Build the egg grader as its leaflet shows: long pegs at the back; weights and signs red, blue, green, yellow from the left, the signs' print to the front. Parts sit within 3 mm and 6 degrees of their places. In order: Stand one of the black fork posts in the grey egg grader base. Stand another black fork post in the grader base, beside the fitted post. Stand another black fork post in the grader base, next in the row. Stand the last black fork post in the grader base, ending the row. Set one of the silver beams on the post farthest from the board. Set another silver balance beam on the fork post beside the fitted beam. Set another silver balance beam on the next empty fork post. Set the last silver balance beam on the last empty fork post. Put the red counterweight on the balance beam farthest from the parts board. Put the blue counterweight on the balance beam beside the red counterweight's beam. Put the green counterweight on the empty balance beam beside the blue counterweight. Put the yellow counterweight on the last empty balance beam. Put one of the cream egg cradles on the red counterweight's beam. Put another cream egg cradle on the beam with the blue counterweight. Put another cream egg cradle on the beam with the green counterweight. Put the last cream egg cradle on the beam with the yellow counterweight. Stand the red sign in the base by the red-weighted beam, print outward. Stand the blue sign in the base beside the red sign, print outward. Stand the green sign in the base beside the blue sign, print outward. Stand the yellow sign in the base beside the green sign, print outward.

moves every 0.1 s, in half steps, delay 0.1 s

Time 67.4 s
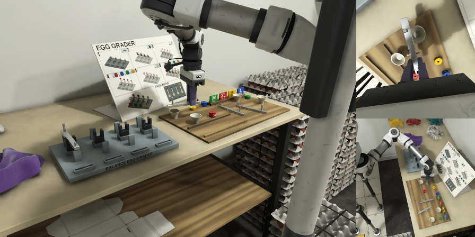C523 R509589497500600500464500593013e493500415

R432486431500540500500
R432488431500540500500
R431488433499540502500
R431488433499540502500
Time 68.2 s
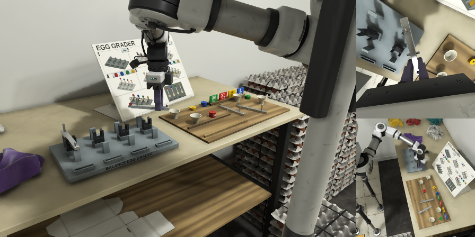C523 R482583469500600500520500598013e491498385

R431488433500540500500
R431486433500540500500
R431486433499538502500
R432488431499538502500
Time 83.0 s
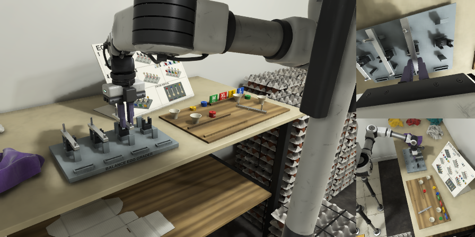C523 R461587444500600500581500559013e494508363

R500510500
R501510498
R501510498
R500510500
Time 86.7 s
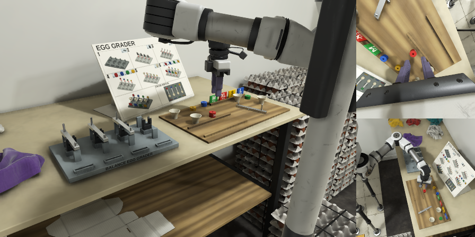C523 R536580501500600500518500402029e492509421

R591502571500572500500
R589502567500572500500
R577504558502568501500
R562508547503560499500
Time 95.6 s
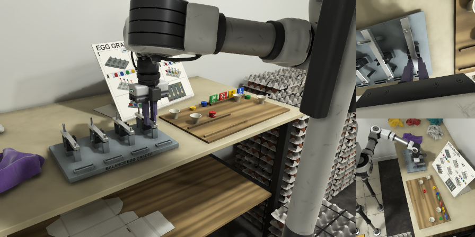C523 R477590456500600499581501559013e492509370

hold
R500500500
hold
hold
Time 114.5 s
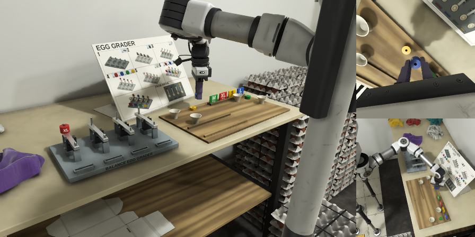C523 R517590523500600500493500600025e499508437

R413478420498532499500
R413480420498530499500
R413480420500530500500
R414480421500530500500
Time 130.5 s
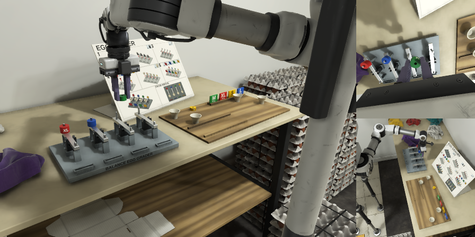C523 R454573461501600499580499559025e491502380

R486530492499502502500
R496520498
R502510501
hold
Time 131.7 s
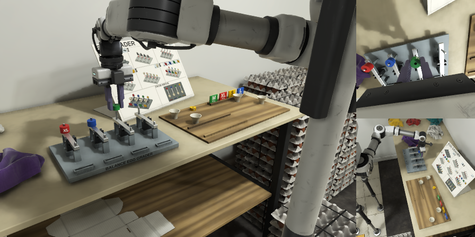C523 R450579459500600499581500559025e490505380

R502510501
R503510499
R501510498
R498510499
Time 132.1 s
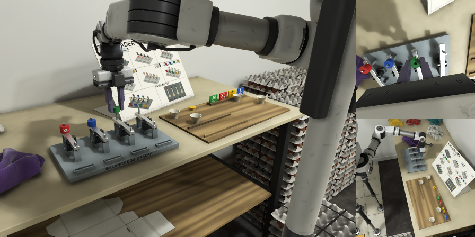C523 R451581459500600499581500559025e490506380

R500512500
R500512500
R500512500
R500510500
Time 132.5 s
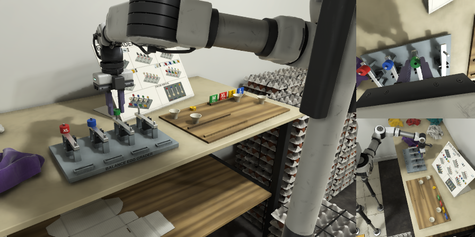C523 R451583459500600499581500559025e490507380

R500510500
R501510498
R500510500
R500510500
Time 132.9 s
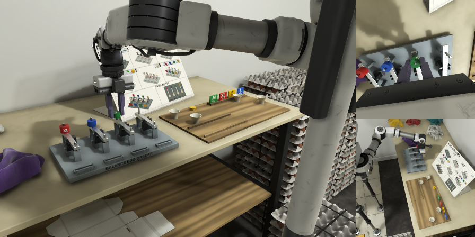C523 R451585458500600499581500559025e489508380

R500510500
R501508498
R500504500
hold
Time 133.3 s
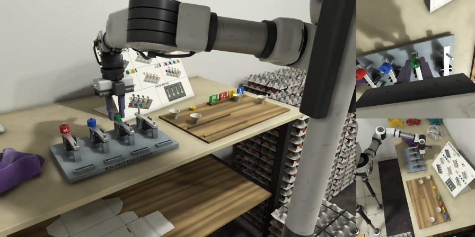C523 R451587458500600499581500559025e489509380

hold
hold
R500502500500500500511
hold
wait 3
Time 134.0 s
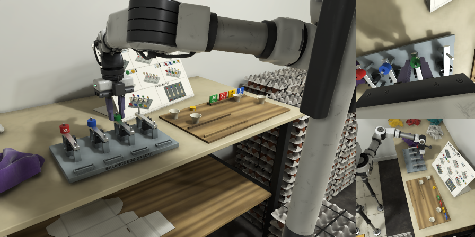C523 R451587458500600499581500559027e489510380

hold
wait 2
R500478500
R504458502500500500506
R525446522
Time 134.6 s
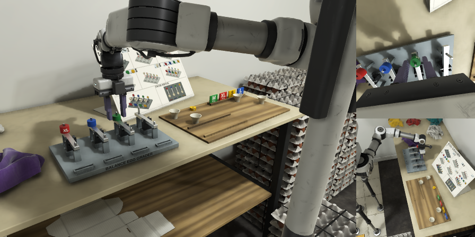C523 R451585459500600499581500559036e489509380

R552452547501498498500
R572468569e497486536
R580488577500498500500
R585502581500498500500
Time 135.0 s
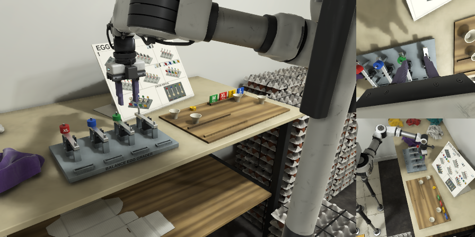C523 R461577468501600499580500560042e490504383

R585504581500498500500
R586504579500498500500
R586504579500498500500
R586506579500496500500
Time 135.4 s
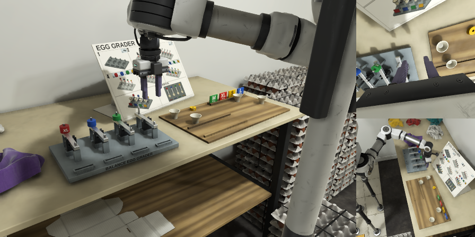C523 R479578485500600499579500561042e489503395

R585506581
R586506579502498501500
R584504578502498501500
R579506574
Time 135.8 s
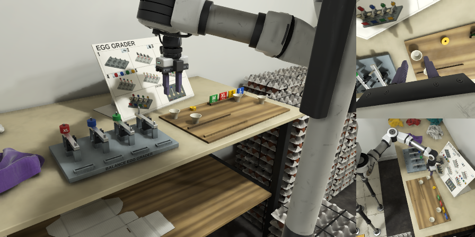C523 R496579501500600500578500562042e491503411

R572510569501498498500
R562518558
R551522548500498500500
R535530535
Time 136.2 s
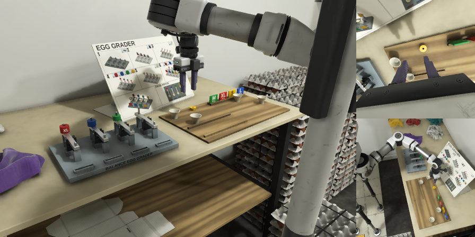C523 R510581514500600500577500563042e495505426

R523534521
R509530508
R503520503
R500510500
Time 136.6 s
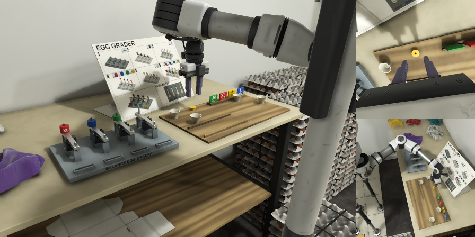C523 R514587518500600499577500564042e497508432

hold
hold
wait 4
R500510500
R500524500
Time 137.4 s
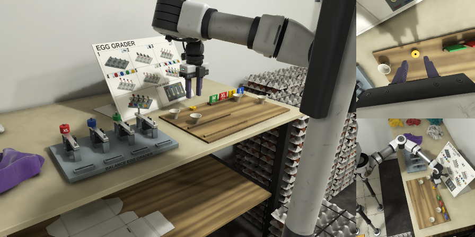C523 R514588518500600500577500564042e497509432

R500538500
R498544499
R499544502
R499540502
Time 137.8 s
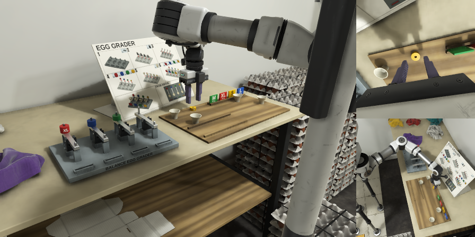C523 R514595518500600499577500564042e496512433

R500532500
R500522500
R500512500
hold
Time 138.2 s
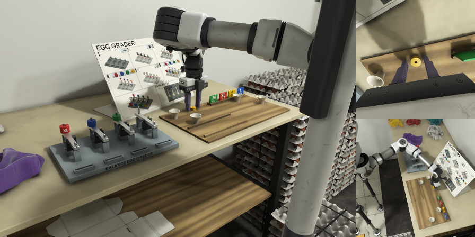C523 R514601518500600500577500564042e497516434

hold
R500500500500500500476
hold
hold
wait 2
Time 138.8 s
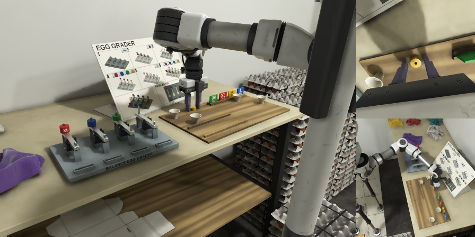C523 R514602518500600500577500564042e497516434

hold
hold
hold
R500498500500500500494
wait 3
R500482500
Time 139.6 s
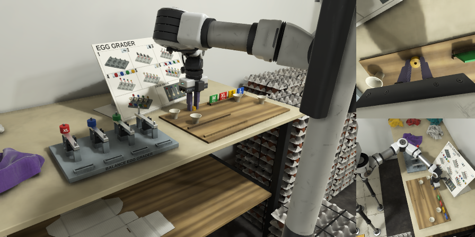C523 R514602518500600500577500564024e497516434

R497460497
R485436485
R468424468
R449428447500502500500
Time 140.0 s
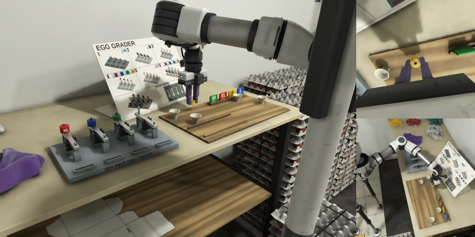C523 R512593516500600500577500564024e496512432

R437442435
R429458427498504499500
R425468426e481490418
R423472422e485492419
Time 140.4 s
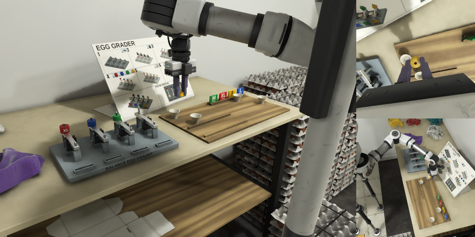C523 R499582503500600500578500562024e492504417

R423474422500502500500
R424474423500504500500
R425474426
R428476429498502499500
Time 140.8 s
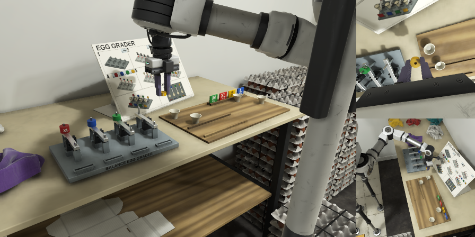C523 R484576487500600500580500560024e490502401

R433482434498504499500
R442492442
R450502450
R465516465
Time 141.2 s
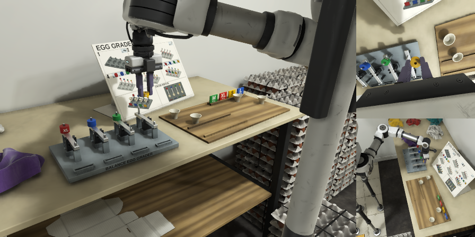C523 R471573474501600499581500559024e490501389

R479526478
R491528492
R497520497
R500510500
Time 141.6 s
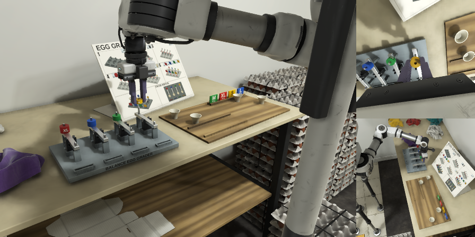C523 R467578470501600499581500559024e490503385

hold
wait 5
R500502500
R501504498
R501508498
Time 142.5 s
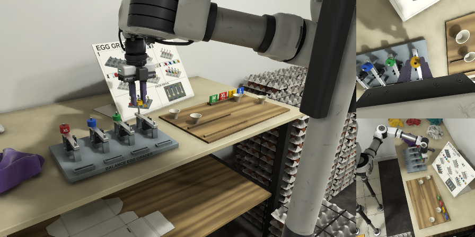C523 R467579470501600499581500559024e489504385

R500510500
R500512500
R500512500
R500510500
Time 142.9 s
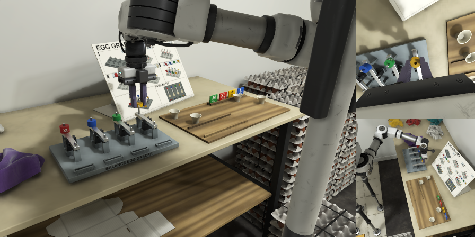C523 R467581470501600499581500559024e489505385

R500510500
R500510500
R500512500
R500510500
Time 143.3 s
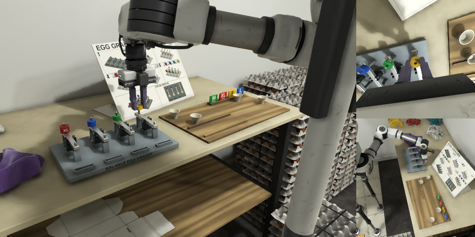C523 R467583470501600499581500559024e489506385

R500510500
R500510500
R500512500
R498512499
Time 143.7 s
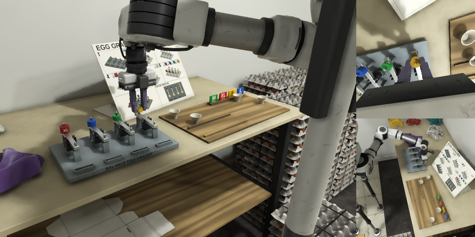C523 R467585470501600499581500559024e489507386

R499512497
R501508498
hold
hold
